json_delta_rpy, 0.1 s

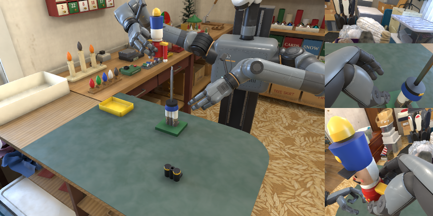R 479 -277 345, -12 81 -57, 99 14 0, 42, tips 16 18 124, 26 76 125, 6 76 125, -14 43 56. L 497 -101 163, -6 -71 -71, -100 9 0, 36, tips 17 -21 124, 26 -73 125, 6 -73 125, -13 -40 67. Camera 1259 128 604, -77 -38 -51, -43 90 -1

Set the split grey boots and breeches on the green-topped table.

{"right": {"position": {"x": -1.3, "y": -13.5, "z": -3.0}, "rotation": {"roll": -0.1, "pitch": 0.1, "yaw": -1.7}, "grip": 0.29}, "left": {"position": {"x": -1.2, "y": -12.2, "z": -14.7}, "rotation": {"roll": 0.0, "pitch": 0.0, "yaw": 0.1}}}
